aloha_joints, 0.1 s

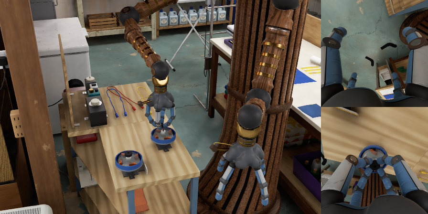R joints 30 69 -115 105 61 -73 -139, 541 -31 126, 1 0 -100, -73 -69 -1, 25, tips 0 -21 178, 23 0 178, 0 23 178, -21 0 178. L joints 17 21 18 96 -7 -116 53, 586 542 178, 0 0 -100, 0 -100 0, 195, tips 0 110 179, 110 0 179, 0 -110 179, -110 0 179. Torso joints 596. Base. Camera 1429 1243 1089, -50 -72 -49, -82 58 -1
[0.301, 0.371, 0.309, 1.667, -0.120, -2.019, 0.928, 1.00, 0.000, 0.110, 0.179, 0.110, 0.000, 0.179, 0.000, -0.110, 0.179, -0.110, 0.000, 0.179, 0.527, 1.207, -2.008, 1.834, 1.071, -1.273, -2.432, 0.13, 0.000, -0.021, 0.178, 0.023, 0.000, 0.178, 0.000, 0.023, 0.178, -0.021, 0.000, 0.178, 0.596, 0.000, 0.000, 0.000]

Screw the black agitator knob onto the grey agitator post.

[0.301, 0.371, 0.309, 1.667, -0.121, -2.018, 0.928, 1.00, 0.000, 0.110, 0.179, 0.110, 0.000, 0.179, 0.000, -0.110, 0.179, -0.110, 0.000, 0.179, 0.513, 1.207, -2.022, 1.842, 1.077, -1.270, -2.477, 0.05, 0.000, -0.008, 0.171, 0.004, 0.000, 0.167, 0.000, 0.003, 0.167, -0.002, 0.000, 0.167, 0.596, 0.000, 0.000, 0.000]
